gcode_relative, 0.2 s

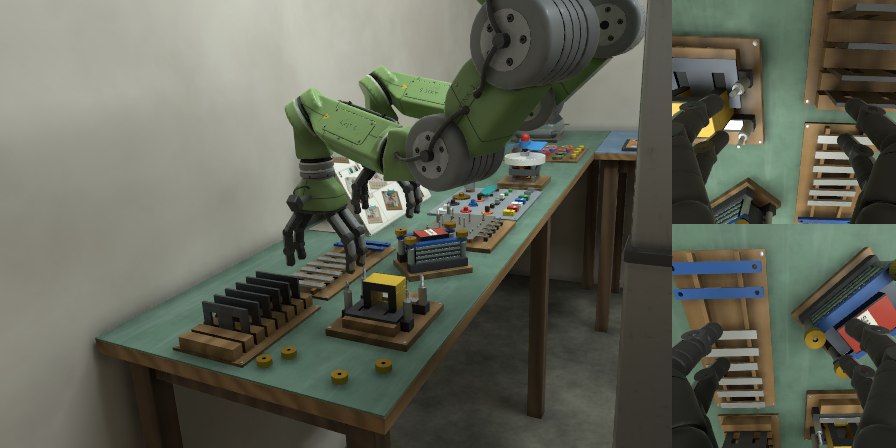R 434 -217 129, 0 0 -100, -100 -1 0, 106, tips 18 -61 146, 18 61 147, -18 61 147, -18 -61 147. L 420 65 111, -1 1 -100, 100 1 -1, 105, tips 18 61 147, 18 -60 147, -18 -61 147, -18 61 147. Base. Camera -119 898 464, 50 -82 -28, -86 -50 -7

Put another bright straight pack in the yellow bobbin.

T1 G91 G1 X0.0 Y0.0 Z0.0 A0.0 B0.0 C0.0 S105.7
T2 G91 G1 X36.9 Y-27.6 Z-5.1
